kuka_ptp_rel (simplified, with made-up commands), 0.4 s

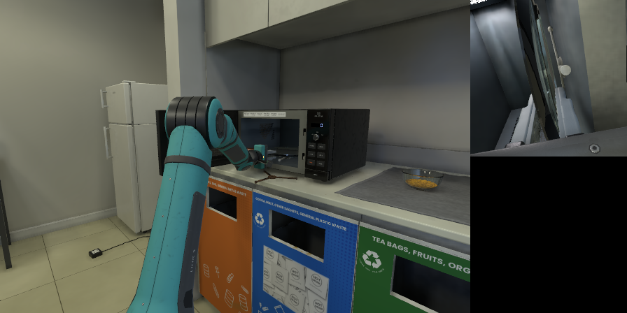R joints -6 24 90 -121 39 38, 1061 -21 976, 89 -45 -2, -2 1 -100, 18. Base. Camera -183 -248 1187, 93 32 -17, 32 -95 -1

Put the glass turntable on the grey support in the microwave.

PTP_REL {A1 0.04, A2 -0.60, A3 -0.98, A4 8.80, A5 -4.00, A6 -7.96}
GRIP(0.0)
